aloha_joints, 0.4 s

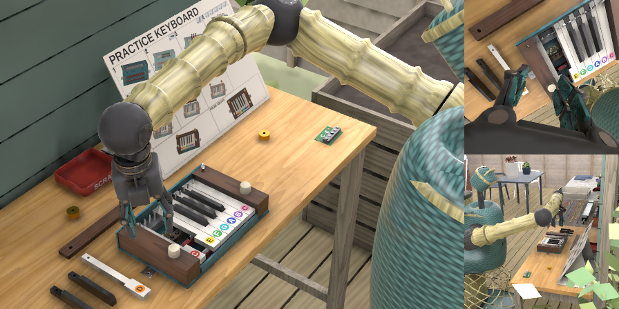R joints 109 -4 91 93 -70 -98 -37, 535 295 122, 0 -16 -99, -72 -68 11, 55. Torso joints 430. Camera -189 1017 1049, 47 -64 -61, -80 -60 0
[1.901, -0.069, 1.596, 1.621, -1.224, -1.714, -0.639, 0.49, 0.430]

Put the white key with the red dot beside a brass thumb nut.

[1.938, -0.036, 1.597, 1.701, -1.166, -1.747, -1.388, 0.49, 0.428]
